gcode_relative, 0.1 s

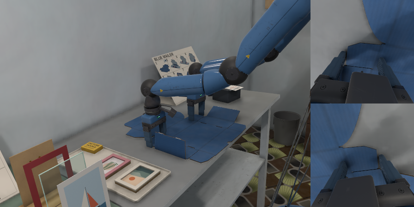R 560 25 14, 1 5 -100, -11 -99 -5, 79. L 592 326 14, -1 -5 -100, -10 -99 5, 79. Base. Camera -24 1159 535, 56 -76 -33, -82 -57 -8

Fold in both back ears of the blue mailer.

T1 G91 G1 X0.7 Y2.4 Z-0.1 A0.0 B0.0 C0.0 S79.0
T2 G91 G1 X0.1 Y-2.8 Z-0.1 A0.0 B0.0 C0.0 S79.0
